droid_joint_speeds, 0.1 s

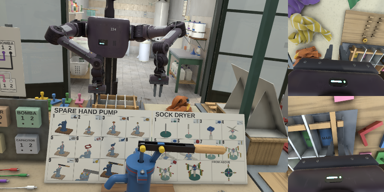R joints 88 18 -120 109 -61 -12 -1, 346 -50 69, 0 0 -100, -1 -100 0, 11. L joints 112 55 -128 98 -69 10 -49, 486 324 194, 0 0 -100, 0 -100 0, 21. Torso joints 832. Base. Camera 1819 78 664, -93 12 -34, 9 99 8

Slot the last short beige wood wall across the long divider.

[0.00, 0.00, 0.00, 0.00, 0.00, 0.00, 0.00, 0.75, 0.00, 0.00, 0.00, 0.00, 0.00, 0.00, 0.00, 0.81, 0.000, 0.000, 0.000, 0.00]
